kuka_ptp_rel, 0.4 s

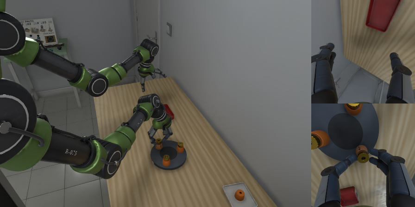R joints -39 28 63 -26 -71 -124, 551 123 68, -13 3 -99, -97 21 13, 30, tips 0 -24 144, 12 23 147, -12 21 146. L joints 18 37 69 -14 -116 -19, 688 443 196, 45 16 -88, -89 4 -45, 126, tips 0 75 145, 12 -74 147, -12 -74 147. Torso joints 751. Base. Camera 204 -535 817, 37 73 -58, 89 -46 -2

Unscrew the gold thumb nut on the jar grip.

R: PTP_REL {A1 0.10, A2 7.97, A3 -13.57, A4 0.21, A5 -22.05, A6 45.95}
R: GRIP(35.0)
R: SET_thumb({thumb_x 0.0, thumb_y 1.8, thumb_z 0.5})
L: PTP_REL {A1 -0.05, A2 -0.02, A3 0.06, A4 -0.02, A5 -0.05, A6 0.03}
